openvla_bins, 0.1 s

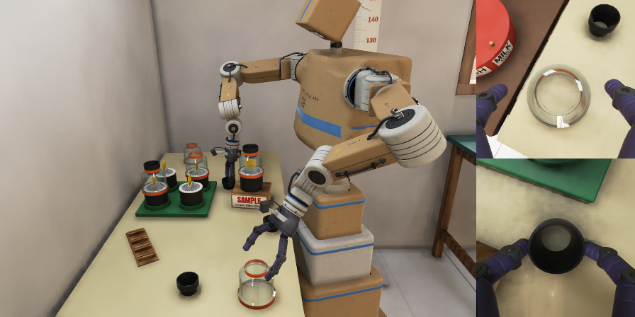R -39 90 1476, -9 93 35, -21 -36 91, 53, tips 0 -34 146, 0 35 146. L 49 251 860, -56 83 6, -40 -33 86, 105, tips 0 61 146, 0 -60 147. Base. Camera 1431, -4 -93 -37

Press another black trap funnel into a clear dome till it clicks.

128 123 126 128 128 128 75 128 128 128 128 127 127 128 128 128 128 128 128 213 128 128 128 128 128 128 128 128 128
